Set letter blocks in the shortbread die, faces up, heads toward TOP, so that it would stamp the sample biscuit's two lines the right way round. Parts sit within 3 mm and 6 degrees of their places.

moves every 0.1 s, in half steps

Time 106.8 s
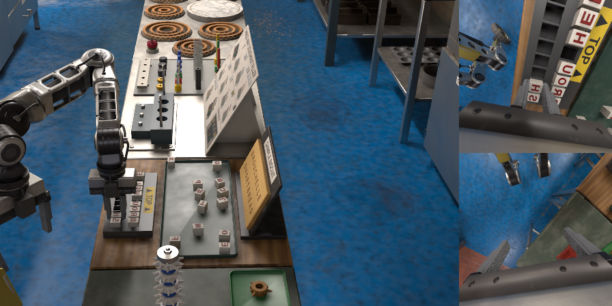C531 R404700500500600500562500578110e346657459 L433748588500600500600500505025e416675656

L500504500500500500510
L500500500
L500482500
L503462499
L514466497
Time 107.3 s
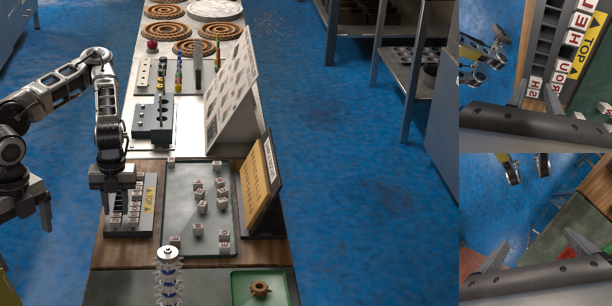C531 R404699500500600500562500578110e346657459 L433743588500600500600500504035e415674657

L531480494500502500500
L557492488500504500500
L586498482500506500500
L608500478500506500500
L622500475500506500500
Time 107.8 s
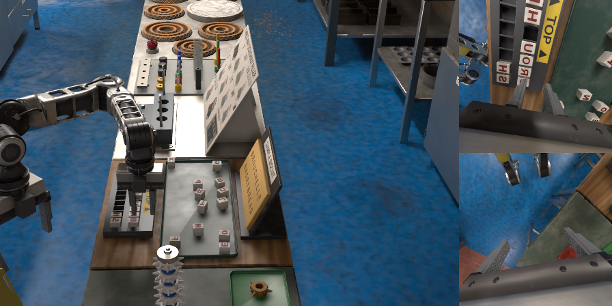C531 R404700500500600500562500578110e346657459 L453741584500600499600500500035e422691651

L629500472501508498500e552592414
L630502471501508498500
L631504472501508498500
L628508474501508498500
L616510476502508497500
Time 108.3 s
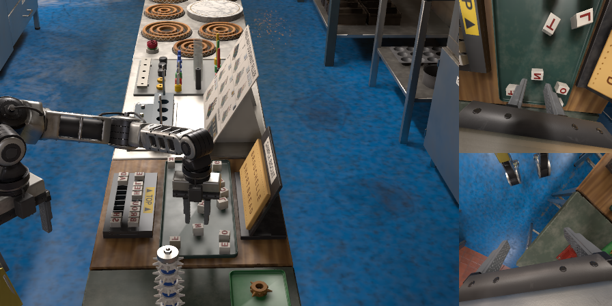C531 R404700500500600500562500578110e346657459 L487743577498600500600502493035e435707626

L601510480502508497500
L575508486
L547504491501502496500
L524504497
L510504500
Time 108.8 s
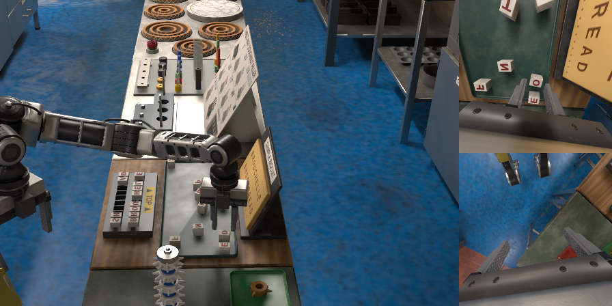C531 R404700500500600500562500578110e346657459 L501745574500600500599500490035e441704611

L503504499
hold
hold
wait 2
L500516500
L500528500500502500500
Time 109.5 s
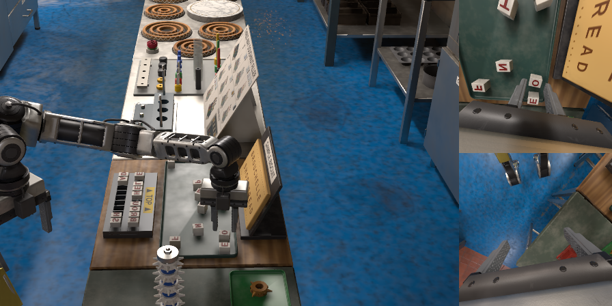C531 R404700500500600500562500578110e346657459 L501746574500600500599500490035e440705611

L500524500
L500512500
hold
L500502500
L502500501500500500465
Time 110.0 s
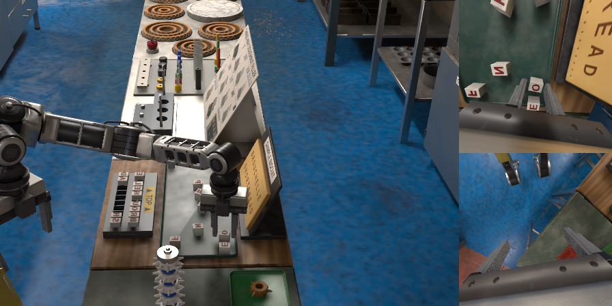C531 R404700500500600500562500578110e346657459 L501750574500600500599500489035e440706611

hold
hold
hold
L498494499
L498472499
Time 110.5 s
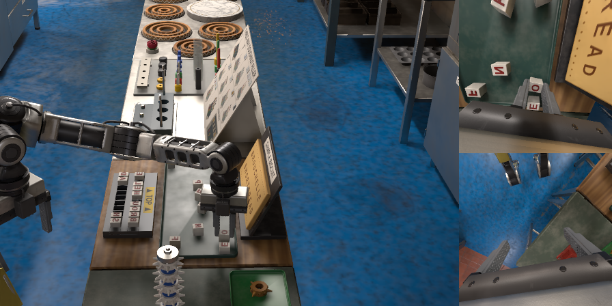C531 R404700500500600500562500578110e346657459 L501749574500600500599500489025e440706611

L499448502
L489446505
L475458507499498502500
L452478513499496502500e486502551
L429494521500494500500e477502579
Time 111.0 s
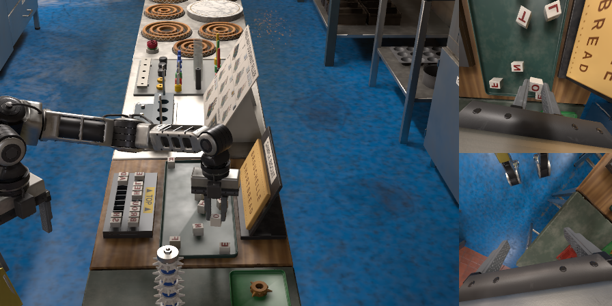C531 R404700500500600500562500578110e346657459 L494738576501600500600499491025e440704617

L409502527500494500500e465500595
L396502530499494502500e460492596
L392502532501494503500e457476594
L391502531501492503500e453464589
L391502531499492502500
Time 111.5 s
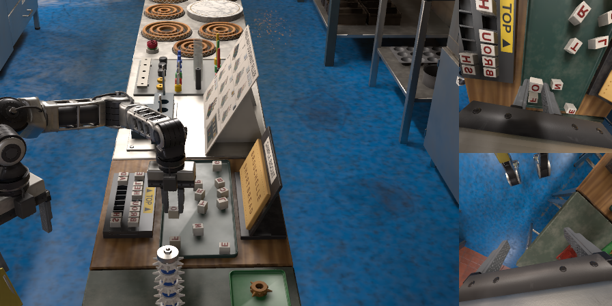C531 R404699500500600500562500578110e346657459 L466739584501600500600499497025e429699641

L392500532499494502500
L391502531499494502500
L392502530499494502500
L400502528498494503500
L415504524498494503500
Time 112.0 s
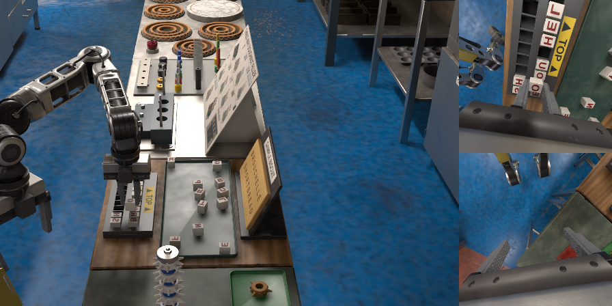C531 R404700500500600500562500578110e346657459 L439739592500600500600500502025e414673658

L440504517499494502500
L463502511
L484502506
L496504502
L500504500
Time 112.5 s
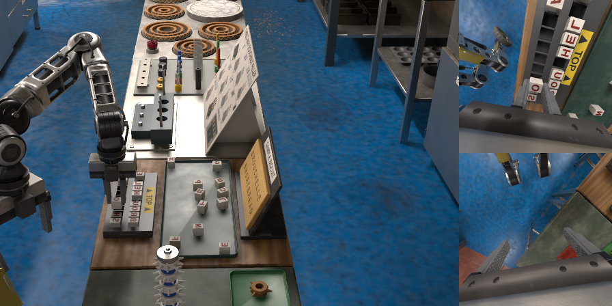C531 R404700500500600500562500578110e346657459 L432740594500600500600500505025e408665660

hold
hold
hold
L502514501
L502528501
L500530500500498500500
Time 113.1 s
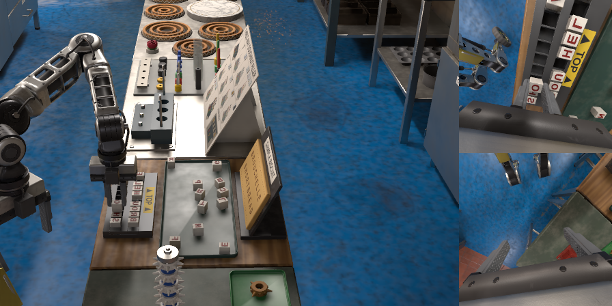C531 R404700500500600500562500578110e346657459 L432743595500600500600500505025e409666659

L500524500500496500500
L500518500500498500500
L500516500500502500500
L500510500500504500500
hold
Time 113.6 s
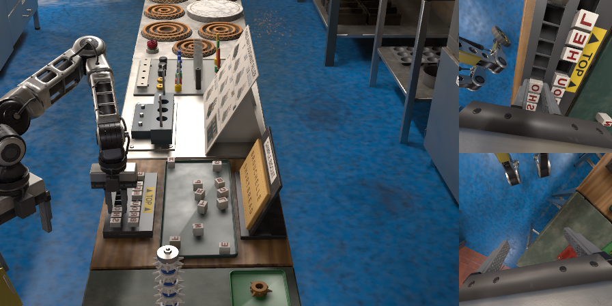C531 R404699500500600500562500578110e346657459 L432747595500600500600500505025e410667659

hold
L500504500500500500510
hold
hold
hold
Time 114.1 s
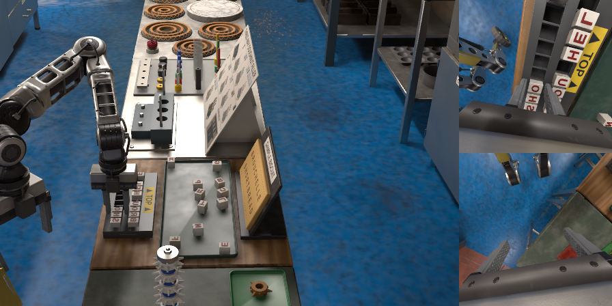C531 R404700500500600500562500578110e346657459 L432748595500600500600500504035e411668659

L500496500
L500478500
L502462501
L509466504500494500500e488494506
L522482510500486500500
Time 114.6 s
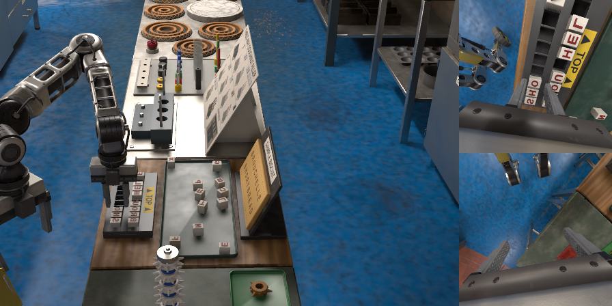C531 R404699500500600500562500578110e346657459 L433742595500600500600500506035e409666659

L544494521500472500500
L563498532500458500500
L582500540500448500500
L591502544500442500500
L597500546500440500500
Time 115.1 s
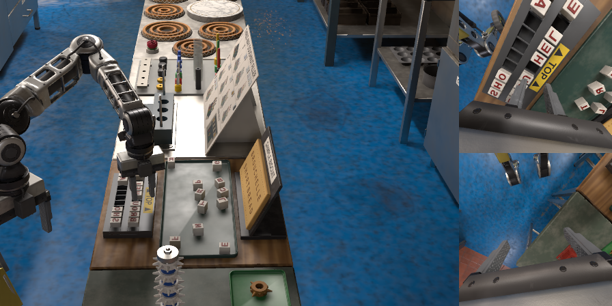C531 R404700500500600500562500578110e346657459 L451741603500600500590500543035e410667659

L597500546500438500500
L596504547500438500500
L595510546501440498500
L588512542501446498500
L575512535501452498500
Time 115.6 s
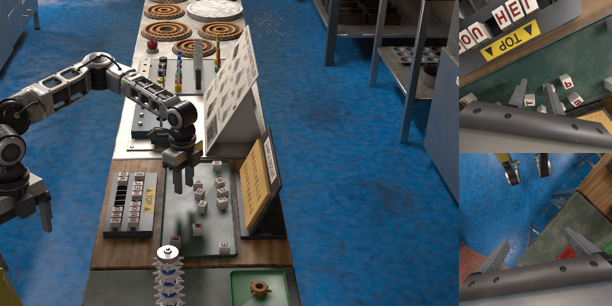C531 R404700500500600500562500578110e346657459 L476743615499600500554501584035e417679656

L553508525501466498500
L534506514501480498500
L517504507501490498500
L506506502
hold
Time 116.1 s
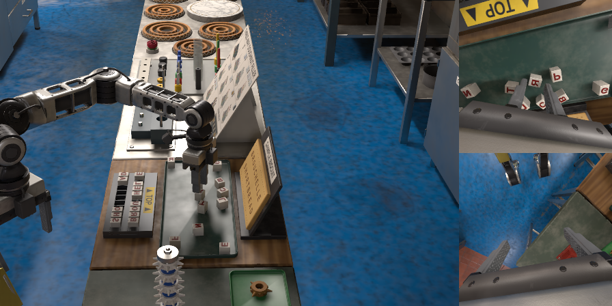C531 R404700500500600500562500578110e346656459 L484745619500600500538500593035e421687653

hold
hold
hold
L500514500
L500526500
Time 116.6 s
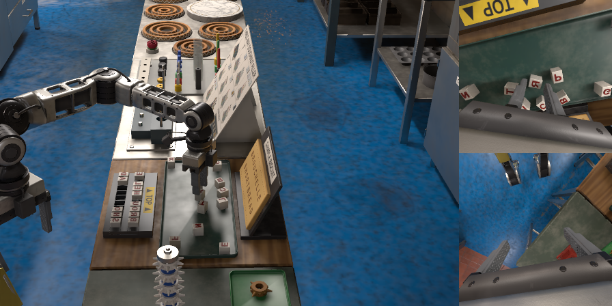C531 R404700500500600500562500578110e346657459 L484747619500600500538500592035e421687653

L500524500
L500514500500500500465
hold
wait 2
L500498500
L500476500
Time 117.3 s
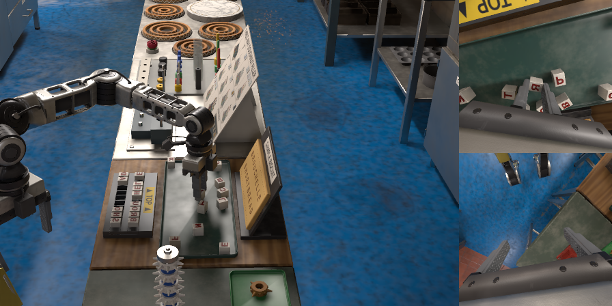C531 R404700500500600500562500578110e346657459 L484749619500600500538500592025e421687653

L497450501500498500500
L488444499500490500500
L477458498500476500500
L457478499500452500500
L434492500500428500500
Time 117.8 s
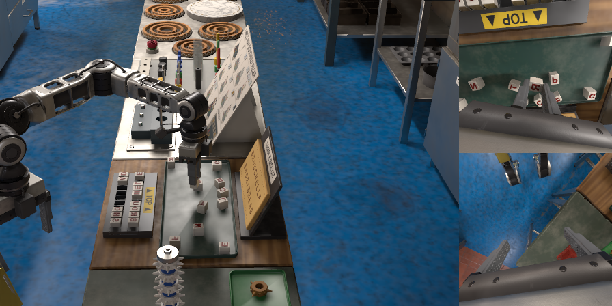C531 R404700500500600500562500578110e346657459 L479739619500600500520500598025e417679656

L415498500498408499500
L406500498497396501500e440416519
L402502498497392501500e439428514
L401502499497390501500
L399500498499390502500
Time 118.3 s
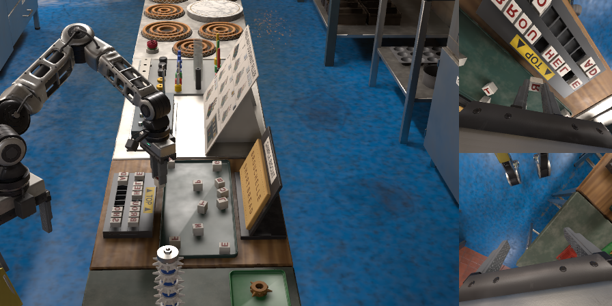C531 R404700500500600500562500578110e346657459 L455739619501600500434500575025e402658660

L402500498499392502500
L412502497500400500500
L425502499500414500500
L447502500500440500500
L467502499499462502500
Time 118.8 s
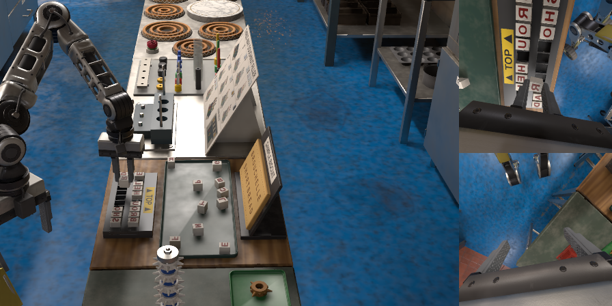C531 R404700500500600500562500578110e346657459 L433739618500600501400500504025e389644658

L486504500499482502500
L496506499500494500500
L500504500
hold
hold
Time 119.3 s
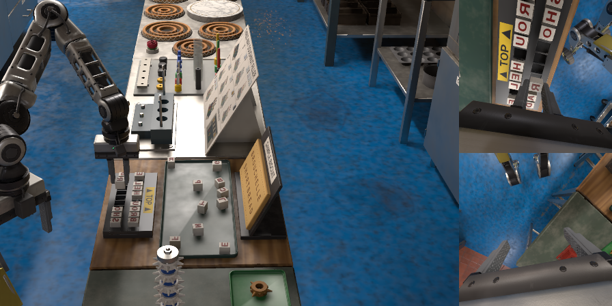C531 R404700500500600500562500578110e346657459 L431740618500600500400500496025e388643658

L500514500
L500528500
L500530500500498500500
L500524500500496500500
L500520500
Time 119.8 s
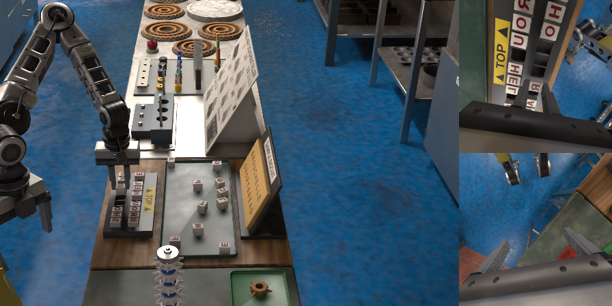C531 R404700500500600500562500578110e346657459 L431745618500600500400500494025e392645658

L500518500500502500500
L500510500500504500500
hold
hold
L499506502500500500510
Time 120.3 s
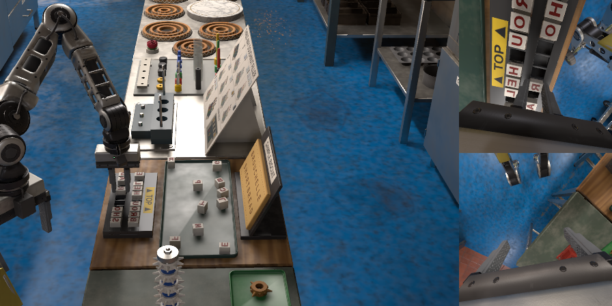C531 R404700500500600500562500578110e346657459 L431747618500600500400500495025e393646658

L499502502
L500484500
L503464499
L512466504500506500500
L529480508500514500500
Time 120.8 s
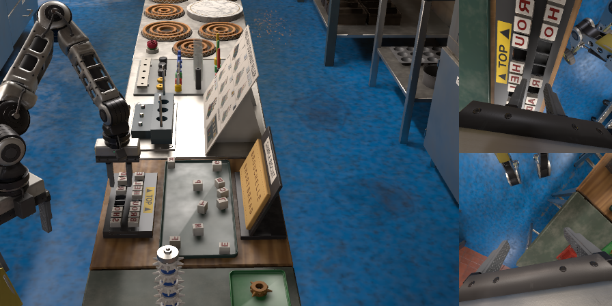C531 R404699500500600500562500578110e346657459 L432742618500600500400500497035e390644658

L557494513500528500500
L582498518500542500500
L605500524500552500500
L617500528502558501500
L623502527502562501500
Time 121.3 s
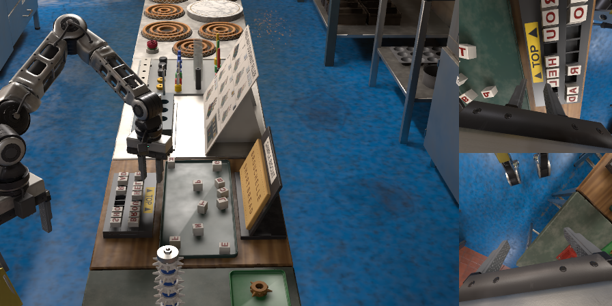C531 R404699500500600500562500578110e346657459 L455741624500600500406500535035e401655660

L624502528501564498500
L626504529501564498500
L624506528501562498500
L614512525501556498500
L597514526501548498500
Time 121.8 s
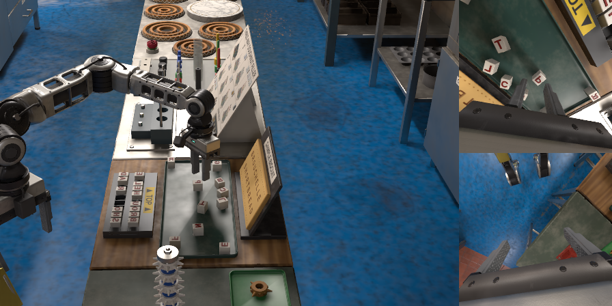C531 R404700500500600500562500578110e345657459 L487743630500600499440500580035e419683655

L568512518503534499500
L543506508503520499500
L522502503502510497500
L508504503
L502504501
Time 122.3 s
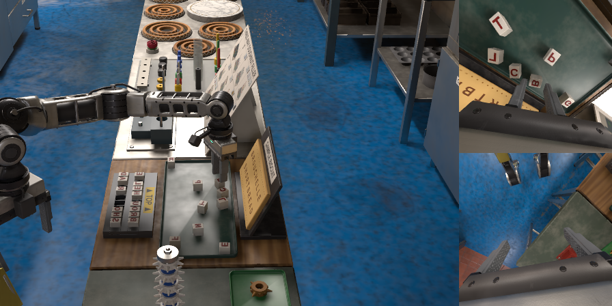C531 R404700500500600500562500578110e346657459 L497745633500600500455500589035e426696646

hold
hold
hold
L500514500
L500526500
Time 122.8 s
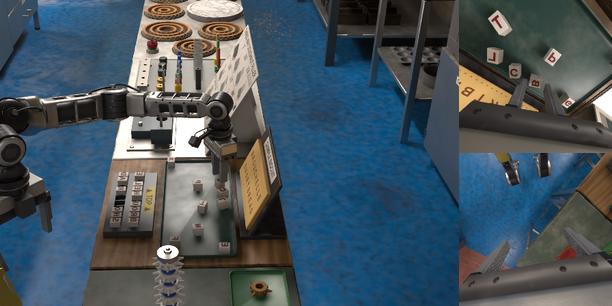C531 R404700500500600500562500578110e346657459 L497746633501600500455500589035e426697646

L500524500
L500512500500500500465
L500504500
L500502500
hold
L500498500
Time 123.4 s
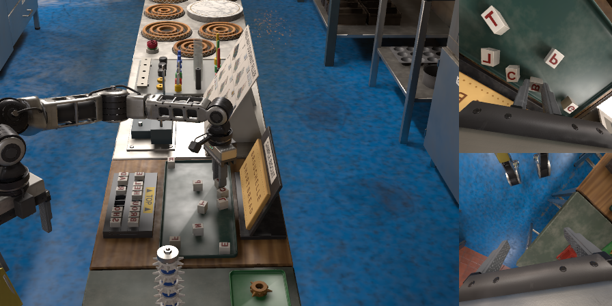C531 R404700500500600500562500578110e346657459 L497749633501600500455500589025e426697646

L500474500
L498448499500502500500
L488444496500510500500
L471460492502524501500
L445478484502548501500
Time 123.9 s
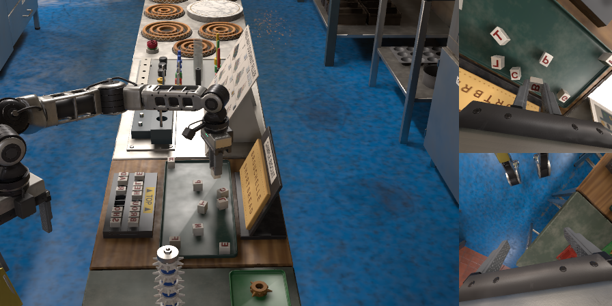C531 R404700500500600500562500578110e346657459 L493739631501600501467500594025e424693649

L421492474500572500500e443388558
L396498464499592502500e434364546
L378502462498604503500e432380531
L372502460498608503500
L374502461499608502500
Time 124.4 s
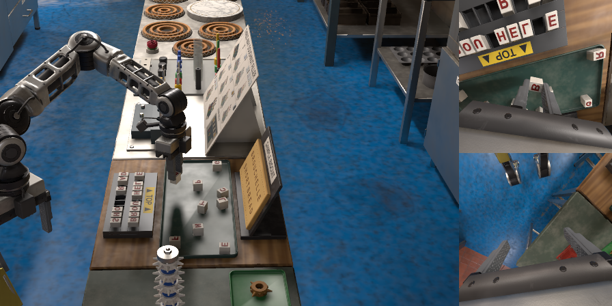C531 R404700500500600500562500578110e346657459 L464739622501600500551499586025e408664659

L374502461501610503500
L376502461501608503500
L389502464499600502500
L405504468499586502500
L433504478500562500500
